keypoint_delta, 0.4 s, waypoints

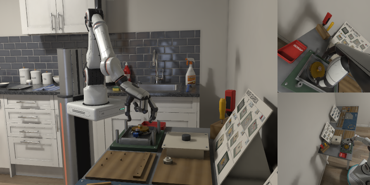R -3 364 1355, 0 100 0, 98 0 -21, 87, tips 21 12 176, 33 121 178, 9 121 178, -14 57 94, -30 56 84. Base. Camera 471, 0 17 99, 100 2 0

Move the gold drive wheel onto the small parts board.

R500546499503501498495501500t500500500i500500500m500499500r500500500l500500500 B500500500
